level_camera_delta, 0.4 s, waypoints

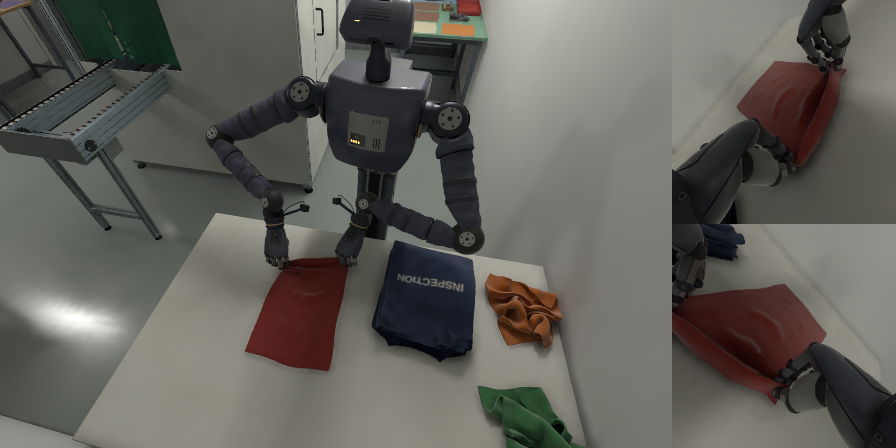R -181 916 629, 0 100 0, 12 0 -99, 2, tips 17 38 125, 22 54 127, 5 55 125, -13 47 122, -28 49 109. L 23 916 638, 0 100 0, 54 0 84, 0, tips 16 -38 125, 22 -52 126, 7 -50 126, -12 -47 122, -27 -49 109. Base. Camera 1767, -1 75 66, 100 1 0

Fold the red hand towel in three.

R501501500499500500498t502534483i497478490m500489495r500501500l500501500 L502500499t503463481i497521490m498511494r500499500l500499500 B500500500
